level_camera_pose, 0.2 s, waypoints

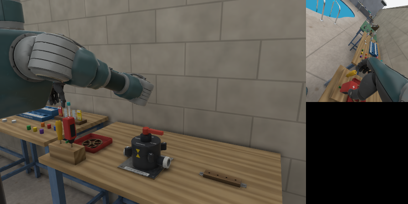R -437 230 924, 0 100 3, -83 -2 55, 64, tips 15 7 124, 21 86 126, 4 86 126, -12 87 122, -28 89 109. Base. Camera 538, 0 24 97, 100 1 0
R391558481500600503417498555064t500500500i500500500m500500500r500500500l500500500 B500500500

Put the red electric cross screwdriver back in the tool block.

done
